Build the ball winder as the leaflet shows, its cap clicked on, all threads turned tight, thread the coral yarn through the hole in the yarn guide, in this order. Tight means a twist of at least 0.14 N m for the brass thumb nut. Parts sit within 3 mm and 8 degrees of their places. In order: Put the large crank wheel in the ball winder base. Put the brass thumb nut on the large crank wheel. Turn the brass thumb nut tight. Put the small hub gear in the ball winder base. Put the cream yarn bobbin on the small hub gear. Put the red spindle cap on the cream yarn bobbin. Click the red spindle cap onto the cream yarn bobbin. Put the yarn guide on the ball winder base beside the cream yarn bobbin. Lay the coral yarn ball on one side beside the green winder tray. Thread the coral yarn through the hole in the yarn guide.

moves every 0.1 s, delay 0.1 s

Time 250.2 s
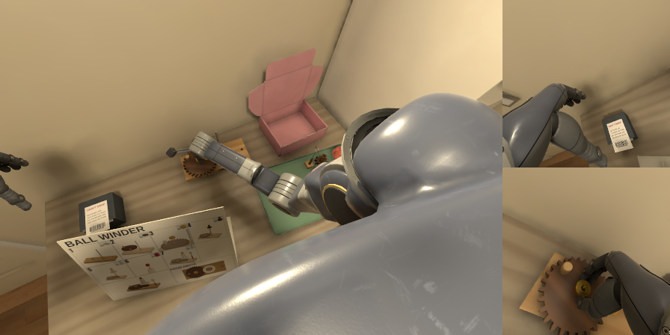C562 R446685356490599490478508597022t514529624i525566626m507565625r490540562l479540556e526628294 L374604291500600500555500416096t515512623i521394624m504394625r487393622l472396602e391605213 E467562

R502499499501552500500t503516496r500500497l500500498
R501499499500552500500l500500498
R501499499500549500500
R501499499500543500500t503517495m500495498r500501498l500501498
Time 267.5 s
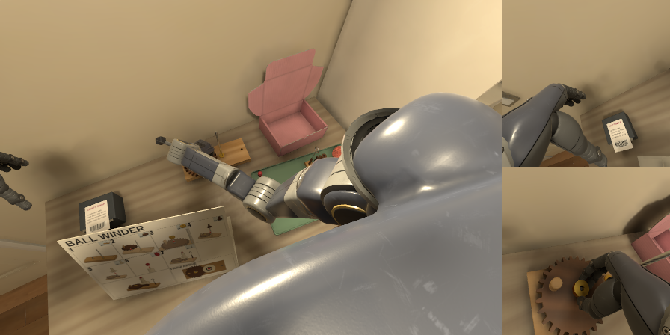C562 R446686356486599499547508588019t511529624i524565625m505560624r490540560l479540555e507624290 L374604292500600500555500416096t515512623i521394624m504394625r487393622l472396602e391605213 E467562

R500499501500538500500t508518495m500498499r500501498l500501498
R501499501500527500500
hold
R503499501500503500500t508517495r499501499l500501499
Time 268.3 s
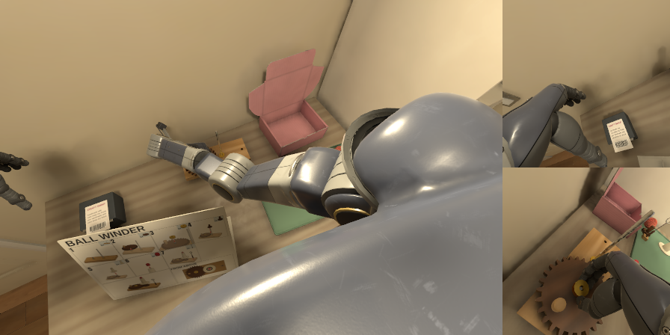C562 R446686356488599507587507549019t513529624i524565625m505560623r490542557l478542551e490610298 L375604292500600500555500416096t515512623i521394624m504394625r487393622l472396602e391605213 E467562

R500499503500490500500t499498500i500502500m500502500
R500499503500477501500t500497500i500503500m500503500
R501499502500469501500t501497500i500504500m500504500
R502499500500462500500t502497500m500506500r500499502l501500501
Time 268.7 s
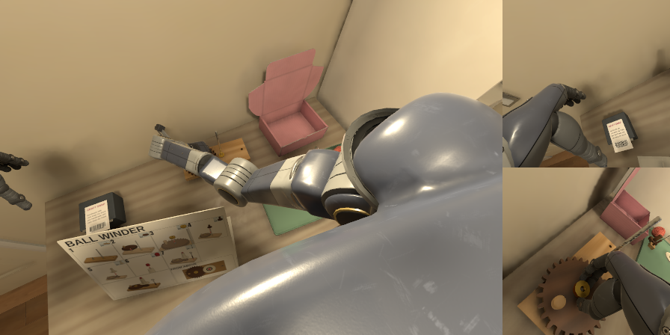C562 R445686357487599505578507563025t511526624i524567625m505563624r491542558l478541552e495615295 L375604292500600500555500416096t515512623i521394624m504394625r487393622l472396602e391605213 E467562

R501499500500454500500t503497500m501506501l500499503
R501500500500450501500t503499500r499499506l500499503
R502500501500450501500l501498505
R501499501500450501500m500501501l501499504e530509500
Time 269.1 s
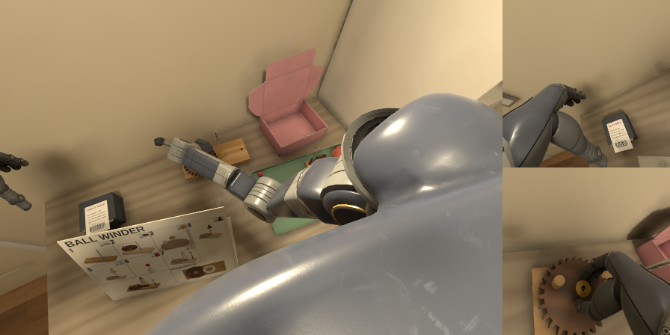C562 R445686357487599495522508597033t514522624i524571625m506569625r491540560l478540554e512626289 L374604291500600500555500416096t515512623i521394624m504394625r487393622l472396602e391605213 E467562

R500499501500450501500r500500502l501499504e529504513
R500500501500452501500r500500502l500500502e526499524
R500500501500454500500l500500502e521493531
R501500501500458500500e513489532
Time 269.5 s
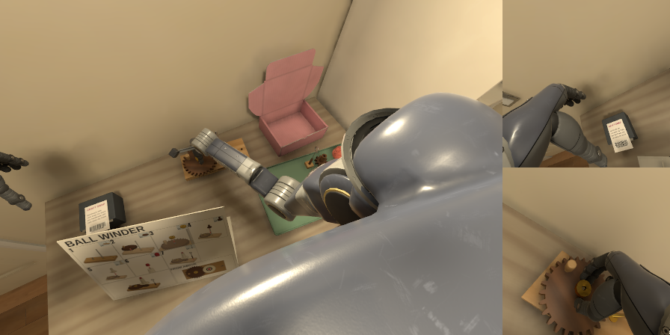C562 R445685357493599487449507586033t515523624i524571625m506570625r490540565l479539559e525628293 L374604292500600500555500416096t515512623i521394624m504394625r487393622l472396602e391605213 E467562

R503500501500473501500
hold
hold
R501499499
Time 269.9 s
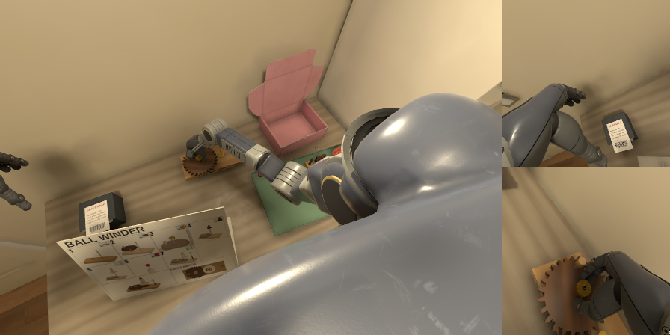C562 R445686357498599486419507558033t515523624i524571625m506570625r490540566l479539560e528626301 L374604291500600500555500416096t515512623i521394624m504394625r487393622l472396602e391605212 E467562

hold
hold
R501500501t500504500i500495500m500495500
R501500502
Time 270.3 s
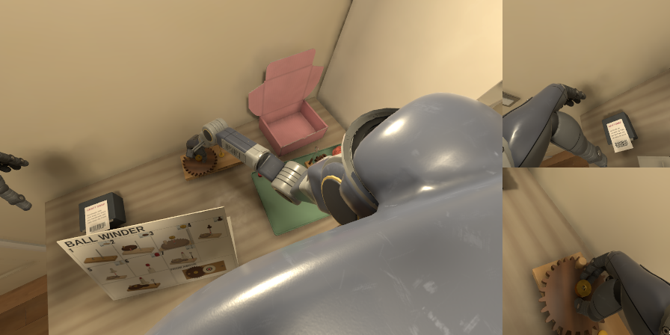C562 R445686357498599486419507558033t515523624i524571625m506570625r490540566l479539560e528626301 L374604291500600500555500416096t515512623i521394624m504394625r487393622l472396602e391605213 E467562

R501499501500501500500t500504500i500494500m500495500
Rt500503501i500499500m500494500
Rt500499501
R502500499500504500500t500502499i499496499m500498499
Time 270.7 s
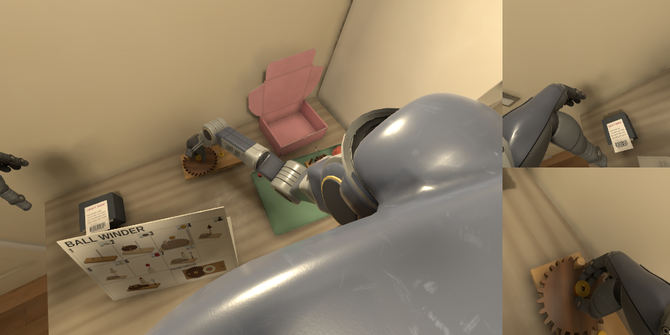C562 R445685358498599486420507559025t515526625i524567626m506565626r490540566l479539560e528626302 L374604291500600500555500416096t515512623i521394624m504394625r487393622l472396602e391605212 E467562

R502500498500521500500t501509497i499493498m500496497r500500498l500500498e493506483
R502500498500538500500t501515496i499491498m500493497r500500497l501500497e484510469
R503499498500546500500t502516495i499490497m500492496e478507469
R503499498500547499500t503516496m500492497r500500497l501501497e475502476
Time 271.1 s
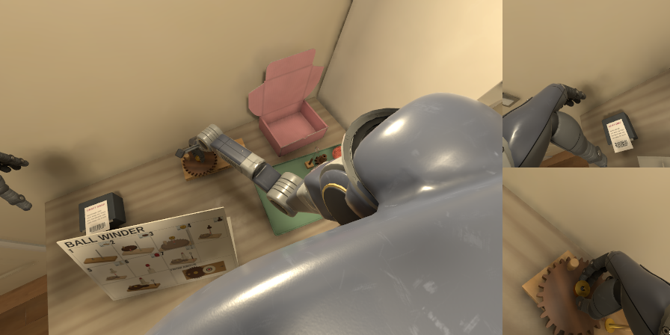C562 R445686357493599487448507585022t514528624i524565625m506564625r490540564l479539558e525628294 L374604291500600500555500416096t515512623i521394624m504394625r487393622l472396602e391605212 E467562

R502500498500548499500r500500497
R501499498501549499500i498490497l500500498
R501499499501551500500r500500497l500500498
R500499499501552500500
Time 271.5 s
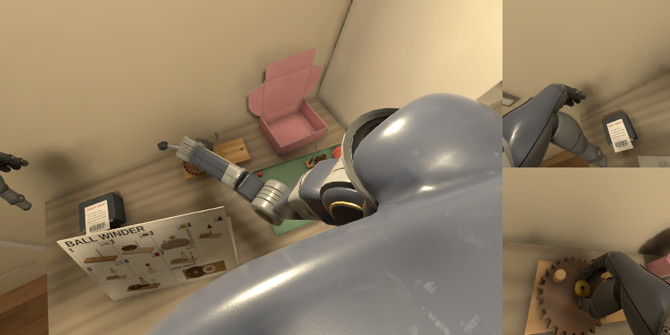C562 R445686357487599495519507598021t514528624i525565625m506563625r490540561l479540555e515627288 L374604292500600500555500416096t515512623i521394624m504394625r487393622l472396602e391605213 E467562

R500499499500547499500t504517496r500501497l500501498
R500499500500539499500
R500499501500534500500
R500499501500528500500t506517495i498492498m500494498r500501499l500501498
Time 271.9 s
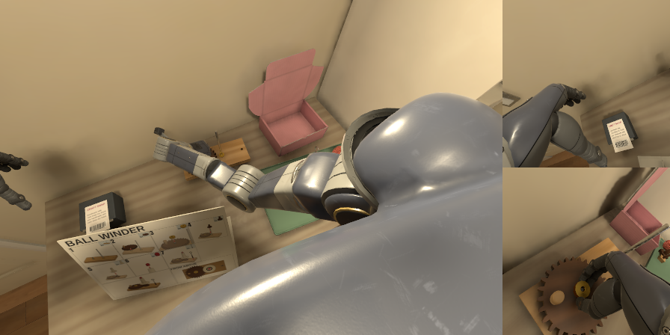C562 R445686357487599504575507565021t512527624i524563625m506562625r490541558l478541553e498617294 L374604292500600500555500416096t515512623i521394624m504394625r487393622l472396602e391605213 E467562

R501499501501516500500
R501498501
Rt507517495r499501499
hold
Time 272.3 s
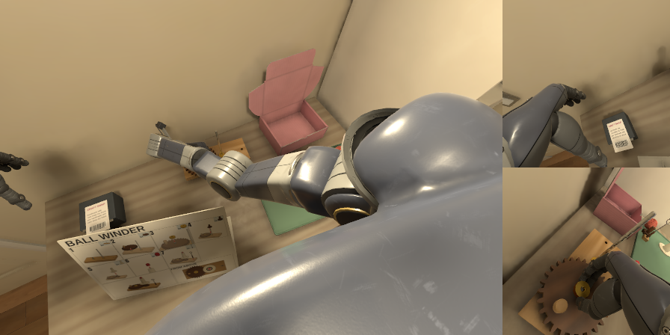C562 R445686357489599507587506549021t513527624i524564625m506562625r490542557l478542551e489608298 L375604292500600500555500416096t515512623i521394624m504394625r487393622l472396602e391605213 E467562

R501499501t504511498i499494499m500496499
R500499501t500503500i500499500m500499500r501500500
R500499500500495500500t499499500i500501500m500501500r501499501
R500499501499483501500t499498500i500502500m500503500
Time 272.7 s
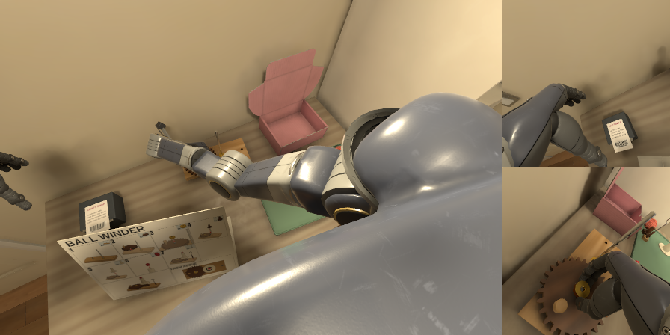C562 R445686357489599507587506550023t513526624i524565626m506563625r490542556l478542551e489608298 L374604292500600500555500416096t515512623i521394624m504394625r487393622l472396602e391605213 E467562

R501499501499473501500t500497500i500503500m500504500
R502499500500468500500t500496500i500504500m500504500
R502499500500461500500
R501500500500453501500t501499500i500503500m500503500r500499502l500499504
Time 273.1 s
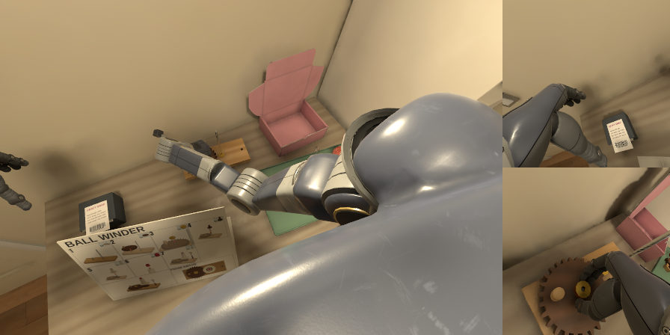C562 R445686357487599501558507581031t513522624i524569626m506568625r491541557l478542551e500619292 L375604291500600500555500416096t515512623i521394624m504394625r487393622l472396602e391605213 E467562

R501500500500450501500t502501500m500503500r500499506l500499503
R501499501500450501500l501497504
R501499502500451500500l501498503e529507506
R500499502501452500500r500500502e528502518
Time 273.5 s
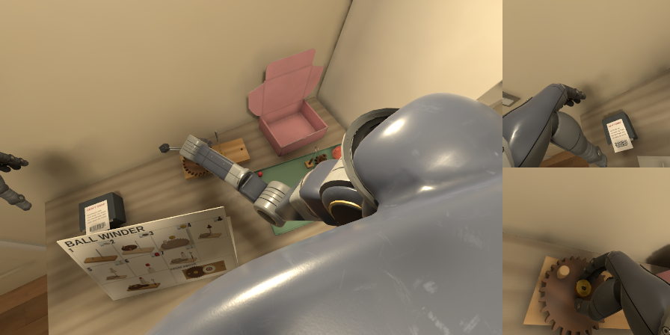C562 R445686357489599491486508599033t514523624i524571626m506571625r491540562l479539555e516628288 L374604292500600500555500416096t515512623i521394624m504394625r487393622l472396602e391605213 E467562

R500500501500453501500r499500502l500500502e524497526
R501500500499455501500l500500502e519492532
R502499501500462501500r500500502
R502499502500479501500l500500502
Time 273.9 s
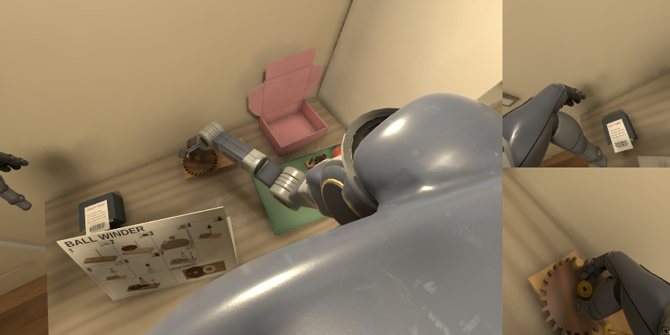C562 R445685357497599486426507567033t515523624i524571626m506571625r490540565l479539558e527627298 L374604291500600500555500416096t515512623i521394624m504394625r487393622l472396602e391605213 E467562

Rr500500501
hold
R502500499
Rt500505500i500494500m500495500
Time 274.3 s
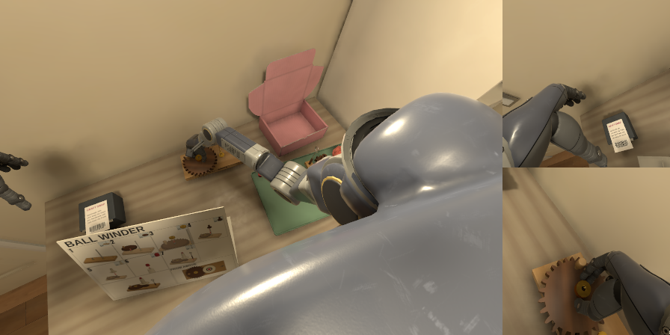C562 R445685357498599486419507558033t515523624i524571626m506571625r490540566l478539559e528626301 L374604291500600500555500416096t515512623i521394624m504394625r487393622l472396602e391605213 E467562

R502500501
R502500502t500505500i500493500m500495500
R502500501500500499500t500504500i500499499m500495500
Rt500499500m500495500
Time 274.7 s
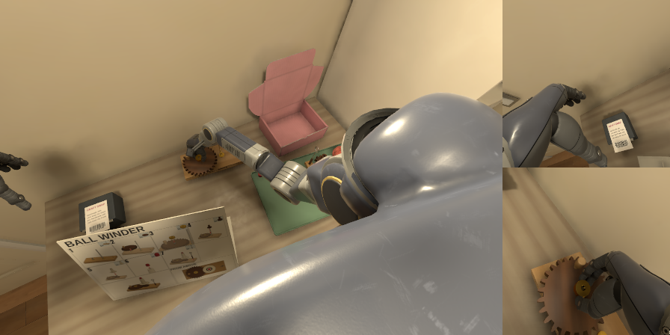C562 R445686358498599486419507558025t515527624i525567626m506566625r490540566l478539559e528626301 L374604291500600500555500416096t515512623i521394624m504394625r487393622l472396602e391605213 E467562

Rt500502500i499495499m500499500
R502499500500505500500t501511497i498490498m500495497r500500499l501501499
R502500499500520500500t502521494i498486497m500492496r500500497l501501497
R502500498500533500500t503525492i498485496m499489495
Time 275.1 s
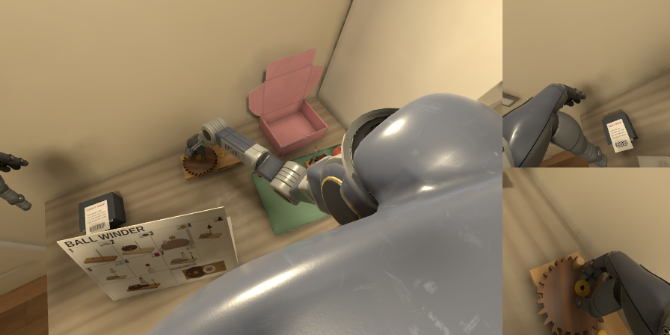C562 R445686358498599486424508564022t515528624i524566626m506564625r490540565l479539559e528626301 L374604291500600500555500416096t515512623i521394624m504394625r487393622l472396602e391605212 E467562

R502499498500538500500t503524492r500500497
R502499499500538500500i497485496r500500497l500500498
R501499499501534500500t505523492i497484495l500500498
R501499500501530500500t505519494i497487496m501494498r500500497l500501498
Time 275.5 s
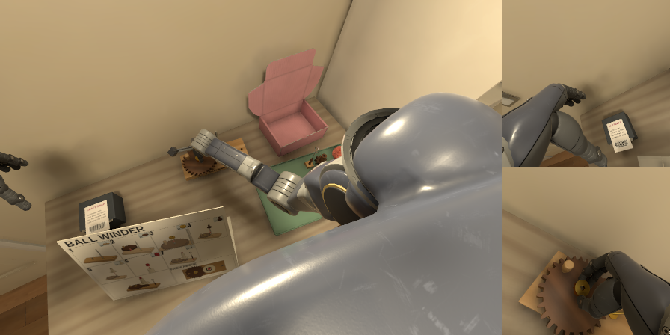C562 R445686358491599489469507595019t513529624i525565626m505562624r490540562l479540555e525628295 L374604291500600500555500416096t515512623i521394624m504394625r487393622l472396602e391605213 E467562

R501499500500529500500t505518494r500501497l500501498e486494506
R501499500500529500500t506521493i497487496m500493498l500501498
R501499500500528500500t506524492i497485495m500492497r500501497l500501498
R501499500500528500500t506525491l500501498
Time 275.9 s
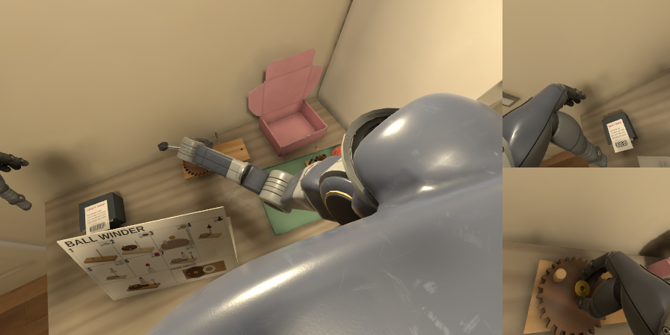C562 R445686357487599495512507599020t513528624i525564626m506562625r490541558l478541553e519626296 L374604292500600500555500416096t515512623i521394624m504394625r487393622l472396602e391605213 E467562

R500499501500529500500r500501498
R500499501500525500500t507525492
R501499501500514500500
Rt510524492r499502499
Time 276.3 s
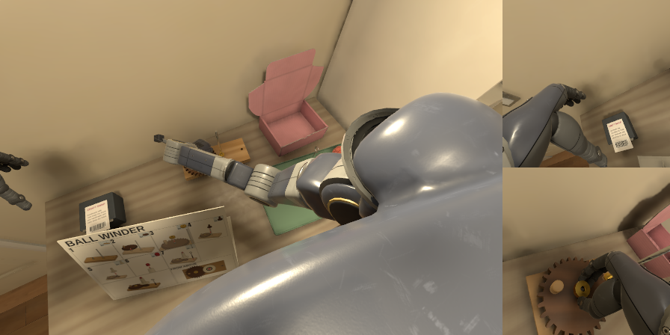C562 R445686357487599500548506587019t510529624i525564626m506562625r490542556l478542551e510622298 L374604292500600500555500416096t515512623i521394624m504394625r487393622l472396602e391605213 E467562

hold
Rt511525492
R501499501500504501500
R501499500500514501500
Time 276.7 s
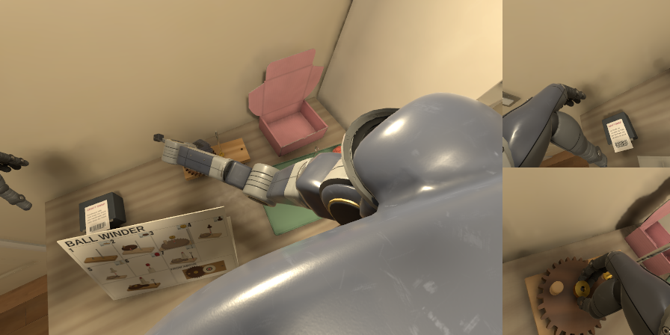C562 R445686357487599500550506586019t511528624i525563626m506562625r490543556l478542551e509622298 L374604292500600500555500416096t515512623i521394624m504394625r487393622l472396602e391605213 E467562

R500499499499523500500t512525491
R500499500499527500500
R500499500500525500500
R501499500500514500500
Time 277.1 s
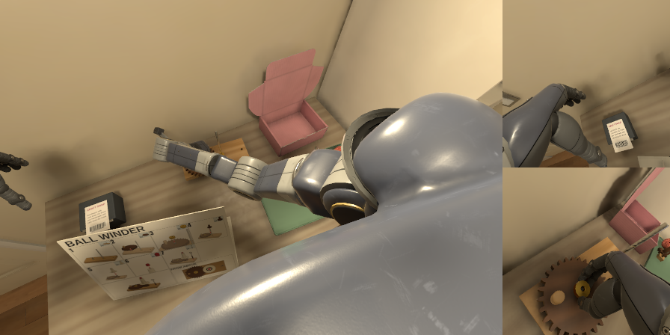C562 R445686357487599505575506565019t510529624i525563626m506563625r490543556l478542551e500616300 L374604292500600500555500416096t515512623i521394624m504394625r487393622l472396602e391605213 E467562

Rt515525491i496486495m499491496
R502499500499502501500
hold
Rt516525491
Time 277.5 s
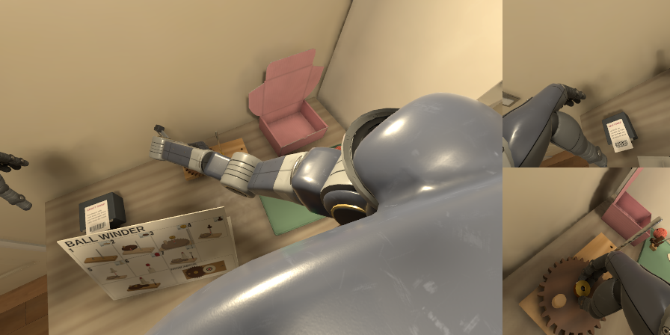C562 R445686357488599506580507559019t510530624i525564626m506563625r490543556l478542551e496613301 L375604292500600500555500416096t515512623i521394624m504394625r487393622l472396602e391605213 E467562

Rt511516496i497490497m500494498
Rt503504499i499498499m500499499
R501499501500495500500t500499500i500501500m500501500
R501499501500479500500t500498500i500502500m500502500
R502499501500465501500t501497500i500503500m500503500
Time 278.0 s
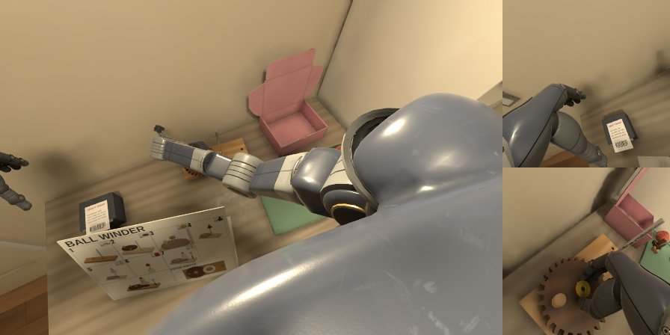C562 R445686357488599504575507565022t509528624i525566626m505564625r490543556l478542551e497613300 L375604292500600500555500416096t515512623i521394624m504394625r487393622l472396602e391605213 E467562

R502500501500457501500t501496500i500506500m500506500r500499501l500500501
R501500500500452500500t503495500m501506500r500498504l501498503
R501500500500450500500t504497501i499503500m501504501r500499503l500499503
R501499500500450500500r500499506l501498505e533510497
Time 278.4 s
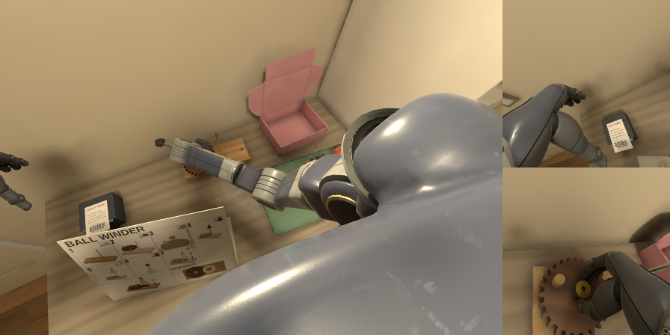C562 R445686357487599495517507598033t511523624i525571626m506570625r490542558l478541553e515625296 L374604291500600500555500416096t515512623i521394624m504394625r487393622l472396602e391605213 E467562

R501499500500464501500t502501500l500499503
R501500500500485501500r500500504
Rt501501500r500500502l500500502
R501500499500500500500r500500502l501500502
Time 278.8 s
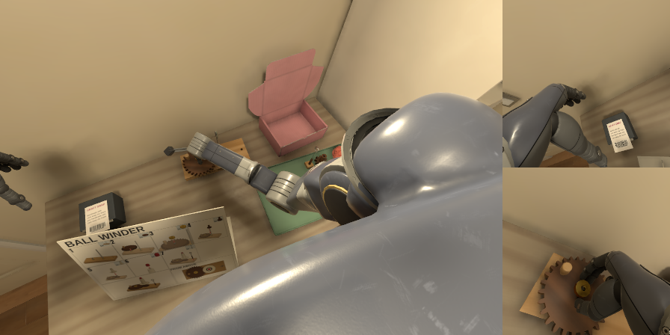C562 R445686357490599490475507597033t514523624i524571626m506571626r490541563l478539557e524628295 L374604291500600500555500416096t515512623i521394624m504394625r487393622l472396602e391605212 E467562

Ri499497500m500499500r500499503l501500503
R502499500t501505500i499493500m500494500
hold
R501500501t500505500m500494500
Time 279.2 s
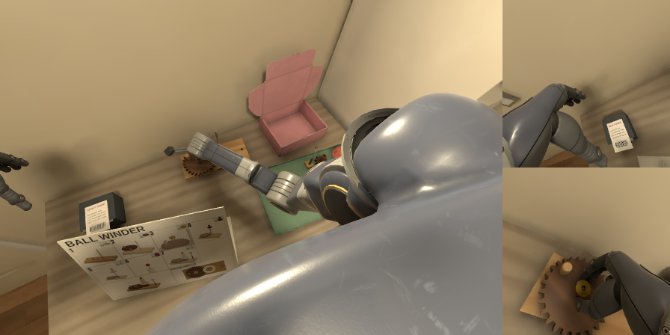C562 R445686357490599490475507597028t515525624i524568626m506568626r490540566l479539560e524628295 L374604291500600500555500416096t515512623i521394624m504394625r487393622l472396602e391605213 E467562

R501500500t500502500i500499499m500494500
Rt500500499m500497500
Rt501510497i500492498m500496498r500500499l500500499
R502500499500506500500t502519495i499488497m499492496r500500497l501500497
R502500499500515500500
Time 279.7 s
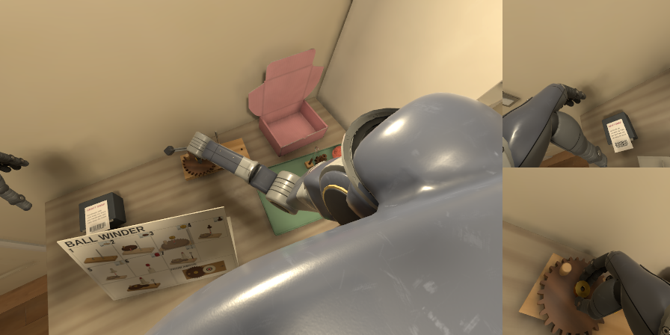C562 R445686357490599490476507597024t515526624i524566625m506564626r490540566l479539560e524628295 L374604291500600500555500416096t515512623i521394624m504394625r487393622l472396602e391605212 E467562

R501499499500521500500r500500497
R501499499500523500500t503517495i498489497m500493497r500500497l501500497
R501500499500523500500t505518495m500492497
R502500499500522500500t507520494i498488497m500490496r500500497
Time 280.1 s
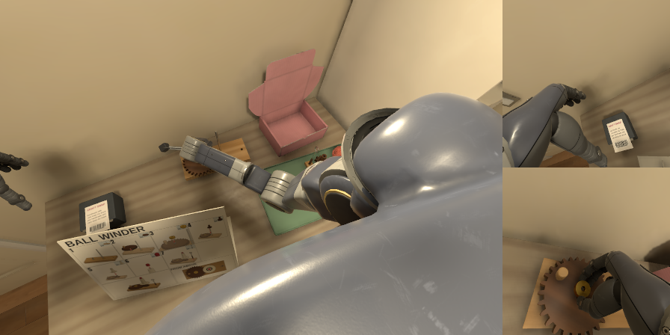C562 R445686357487599493504507600021t511528624i525564625m506564625r490540563l479539556e520627295 L374604291500600500555500416096t515512623i521394624m504394625r487393622l472396602e391605213 E467562

R502499499500516500500t510523493i497488496m500488495r500501497l500500498
R501499500500508500500i497487496l500500498
Rt512522492r500501497l500500498
Rl500501498
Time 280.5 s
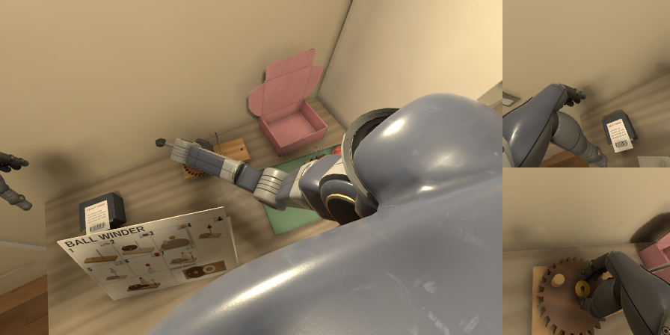C562 R445686357486599496527507596019t509529623i525564625m506563625r490541559l479539553e515625296 L374604292500600500555500416096t515512623i521394624m504394625r487393622l472396602e391605213 E467562

Rt513523492r500501498
R500499500500500500500t514531488i496483494m499486494l500501499
Rt515533487i496482493m499485493r500501499l500501499
R501499500500502500500t515533486i496481493r499501499
R501499500500506500500t516533486l500501500
R500499500500510500500
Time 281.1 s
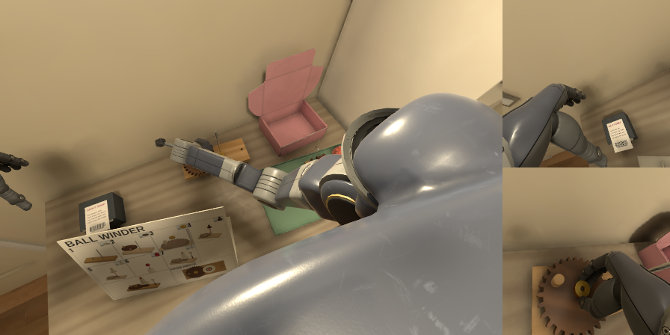C562 R445686357487599496527507596018t509530623i525564625m507562625r490542556l478541551e515625297 L374604292500600500555500416096t515512623i521394624m504394625r487393622l472396602e391605213 E467562

R500499500500511500500
R500499500500508500500t518533485i495481492r500501500
R500499500500504500500
Rt520533485i495480492
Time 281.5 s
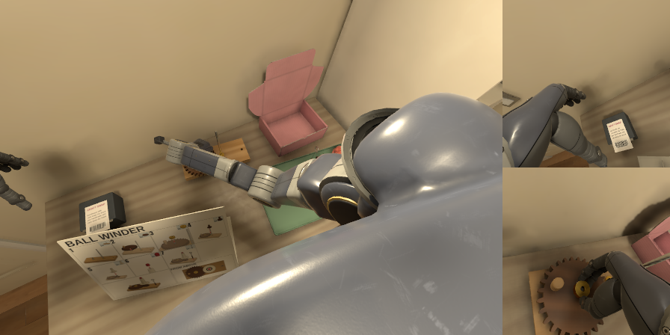C562 R445686357487599498539507592017t508530623i526563625m507562625r489542556l478542551e512623297 L374604292500600500555500416096t515512623i521394624m504394625r487393622l472396602e391605213 E467562

hold
Rt519533486i495481492
Rt511516496i497491497m499493497
R500499500500502501500t500499500i500501500m500500501
Rt500498500i501501500m500502500
Rt501497500i500503500m500503500
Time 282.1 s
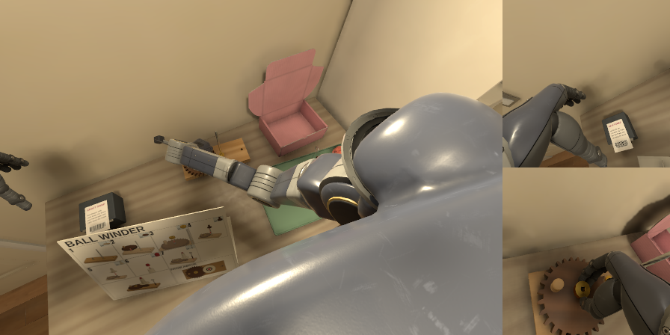C562 R445686357486599499540507591020t506529623i525565626m506563625r490543556l478542551e511623297 L374604292500600500555500416096t515512623i521394624m504394625r487393622l472396602e391605213 E467562

Rt502497500i500504500m500503499
Rt504492501i499508500m500508500r500499502l500499502
R500493500t507493501i499506500m500508500r500498504l501498503
R500484500500501501500t506495501i499503500m500505501r501497504l501498506e501499505
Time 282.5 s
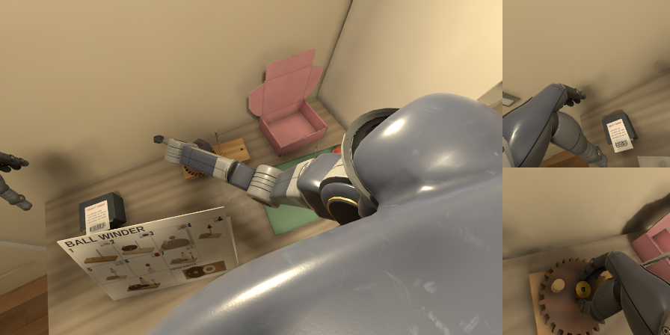C562 R445685357486599499541507591032t509523624i525571626m507569625r490542557l478541552e511623297 L374604291500600500555500416096t515512623i521394624m504394625r487393622l472396602e391605213 E467562

R506473495t504499500m500501500r500499505l500500504
R515464488t502501500r500499504l500500503
R522459482500498500500r500500504l500500502
R526457478500497501500r500500502
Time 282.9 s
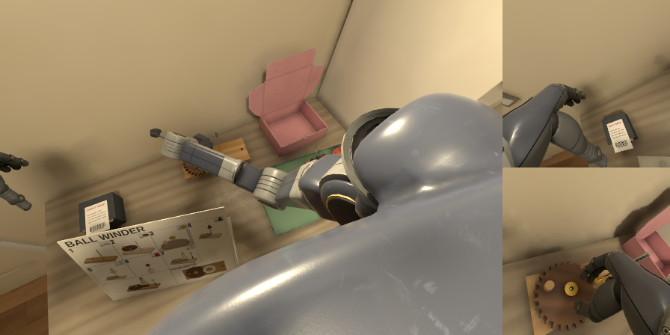C562 R448672354485599499541507591036t514521624i524572626m507572625r490540563l478540557e515625296 L375604291500600500555500416096t515512623i521394624m504394625r487393622l472396602e391605212 E467562

R532460477500497501500r500500502
R538464479500496501500l501500501
R545472485500493502500
R552483492500490503500r500500501
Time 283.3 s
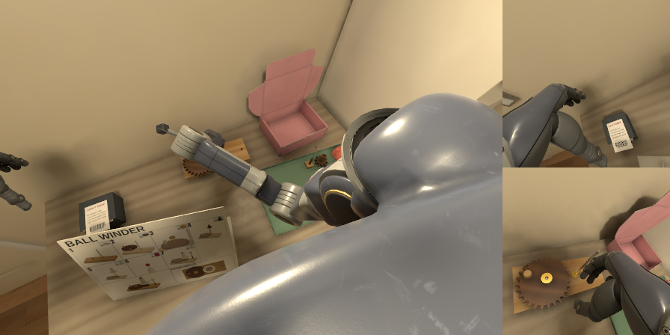C562 R462655345482598498535508593036t514521624i524572626m507572625r490540565l479540559e526630288 L374604292500600500555500416096t515512623i521394624m504394625r487393622l472396602e391605213 E467562

R557492497500489503500l500499501
R559498499501489503500
R559500501501488504500
R558500501501488504500
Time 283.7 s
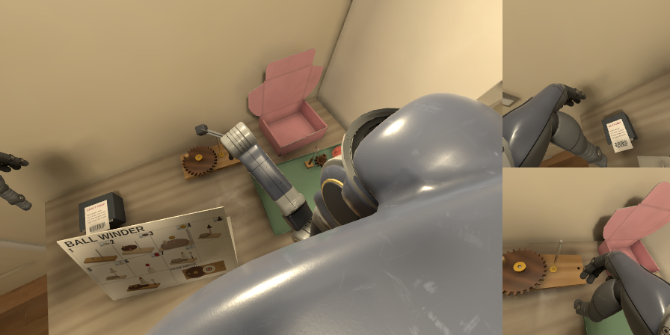C562 R487652343478597495519509598036t514521624i524572626m507572625r490540566l479539560e540633268 L374604292500600500555500416096t515512623i521394624m504394625r487393622l472396602e391605213 E467562

R557500501501488503500
R557500501501488503500
R558500502501488504500
R558500501501488504500
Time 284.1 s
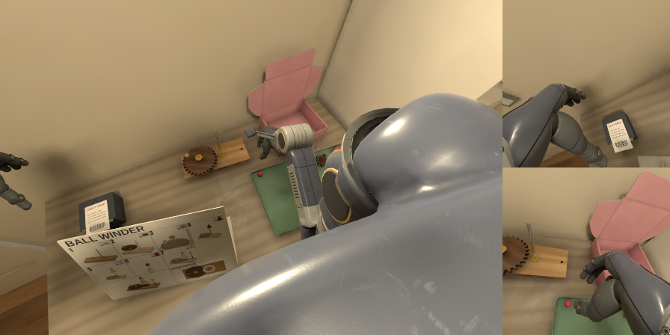C562 R512652344473596492500508600036t514521624i524572626m507572625r490540566l479539560e541631252 L374604292500600500555500416096t515512623i521394624m504394625r487393622l472396602e391605213 E467562

R557500501501488504500
R557500501501487504500
R557500501501487504500
R557500501500488503500
